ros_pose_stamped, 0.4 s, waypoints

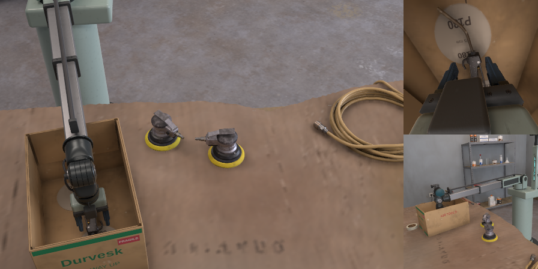R 1154 177 743, 0 0 -100, 16 -99 0, 66. Camera 2095 394 2000, -71 8 -70, 11 99 0
pose: {position: {x: 1.1541, y: 0.1767, z: 0.7432}, orientation: {x: -0.997, y: -0.079, z: 0.000, w: 0.001}}
gripper: {position: 0.0659}

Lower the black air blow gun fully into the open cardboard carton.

pose: {position: {x: 1.1541, y: 0.1767, z: 0.8432}, orientation: {x: -0.997, y: -0.079, z: 0.000, w: 0.001}}
gripper: {position: 0.0939}
